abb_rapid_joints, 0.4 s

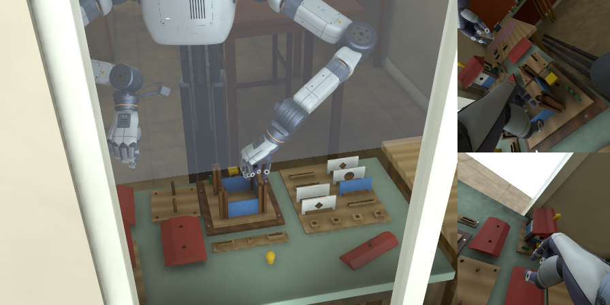R joints 68 38 -87 111 34 -77 78, 548 -108 200, 0 0 -100, 100 0 0, 11, tips 15 28 125, 15 65 125, 6 43 74, -10 40 66, -21 39 59. L joints 43 57 -70 100 89 -48 -54, 460 215 88, 4 5 -100, -15 99 4, 17, tips 15 -24 124, 15 -69 125, 7 -43 74, -10 -40 66, -21 -39 60. Torso joints 832. Base. Camera 1729 257 1066, -81 -8 -57, -6 100 -4
T_ROB_R: MoveAbsJ [68.1,38.5,-86.6,110.8,34.3,-76.8,78.0], vmax, fine, tool0;
T_ROB_R: g_MoveTo 11.2;
T_ROB_R: Set_thumb [15.4,28.1,124.6];
T_ROB_R: Set_index [15.1,65.1,125.4];
T_ROB_R: Set_middle [6.4,43.4,73.7];
T_ROB_R: Set_ring [-9.6,40.1,65.8];
T_ROB_R: Set_little [-21.1,38.5,59.4];
T_ROB_L: MoveAbsJ [43.1,57.4,-70.0,99.8,88.5,-48.0,-53.6], vmax, fine, tool0;
T_ROB_L: g_MoveTo 17.0;
T_ROB_L: Set_thumb [15.1,-24.3,124.3];
T_ROB_L: Set_index [14.9,-69.3,125.2];
T_ROB_L: Set_middle [6.6,-43.2,74.4];
T_ROB_L: Set_ring [-9.7,-40.2,65.8];
T_ROB_L: Set_little [-21.5,-39.0,59.7];
Set_torso [831.6];
Set_base [0.0,0.0,0.0];

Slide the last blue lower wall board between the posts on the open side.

T_ROB_R: MoveAbsJ [68.2,38.4,-86.6,110.9,34.3,-76.9,78.1], vmax, fine, tool0;
T_ROB_R: g_MoveTo 11.0;
T_ROB_R: Set_thumb [15.3,28.2,124.6];
T_ROB_R: Set_index [15.3,64.9,125.4];
T_ROB_R: Set_middle [6.3,43.5,73.4];
T_ROB_R: Set_ring [-9.6,40.1,65.9];
T_ROB_R: Set_little [-20.6,38.6,58.6];
T_ROB_L: MoveAbsJ [44.1,63.8,-67.2,106.0,88.8,-48.3,-45.4], vmax, fine, tool0;
T_ROB_L: Set_thumb [14.9,-24.6,124.3];
T_ROB_L: Set_index [14.7,-69.6,125.2];
T_ROB_L: Set_middle [6.5,-43.0,73.7];
T_ROB_L: Set_ring [-9.7,-40.3,65.3];
T_ROB_L: Set_little [-20.6,-39.0,59.4];
